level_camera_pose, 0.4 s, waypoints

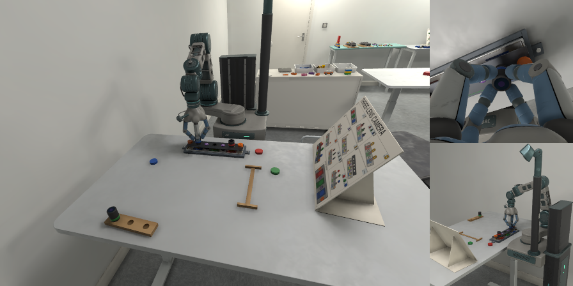R -119 492 889, 0 100 0, -14 0 99, 25, tips 0 -21 157, 22 0 157, 0 23 157, -22 0 157. Base. Camera 568, -3 52 86, 100 7 0
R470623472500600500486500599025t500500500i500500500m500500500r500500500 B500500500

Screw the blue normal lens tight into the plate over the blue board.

R470623472500600500441500581039t500493500i507500500m500506500r494500500
